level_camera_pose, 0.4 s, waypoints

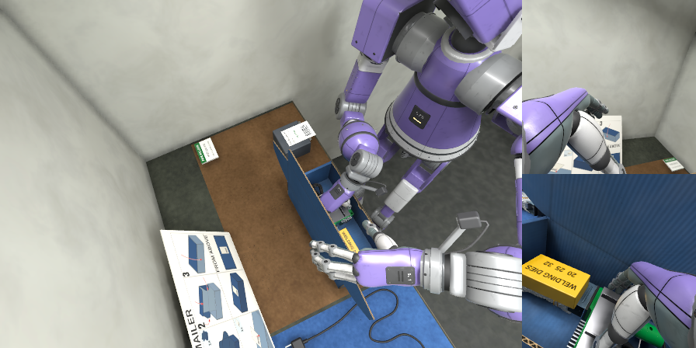R 145 935 313, 6 99 -12, -90 0 -44, 94, tips 15 -8 124, 21 101 126, 4 102 125, -12 101 122. L 95 545 140, -44 64 63, 89 22 40, 96, tips 15 12 123, 21 -106 124, 4 -106 125, -13 -107 122. Base. Camera 1020, -9 89 45, 99 10 0
R536734328506599488410500456094t500500500i500500500m500500500r500500500 L524636285456564563589522540096t500500500i500500500m500500500r500500500 B500500500

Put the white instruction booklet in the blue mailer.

R538699324503598478421489440094
